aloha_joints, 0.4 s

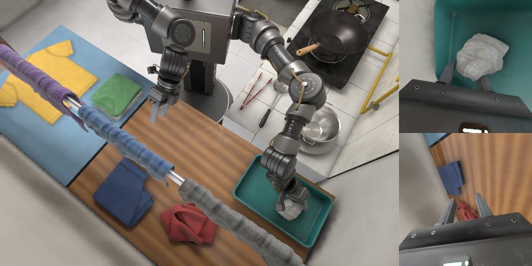R joints 145 -13 -116 99 -69 21 127, 514 -2 1006, 53 -23 -82, -75 32 -58, 45. L joints 107 36 -128 65 -73 -16 -86, 672 558 818, 27 58 -77, -32 -70 -64, 45. Torso joints 548. Base. Camera 841 224 1751, -37 -9 -93, -22 98 -1
[1.865, 0.622, -2.229, 1.130, -1.272, -0.272, -1.506, 0.41, 2.537, -0.219, -2.025, 1.735, -1.205, 0.370, 2.219, 0.41, 0.548, 0.000, 0.000, 0.000]

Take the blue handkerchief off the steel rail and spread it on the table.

[1.870, 0.623, -2.228, 1.131, -1.276, -0.271, -1.507, 0.41, 2.537, -0.219, -2.026, 1.735, -1.205, 0.369, 2.219, 0.41, 0.548, 0.000, 0.000, 0.000]
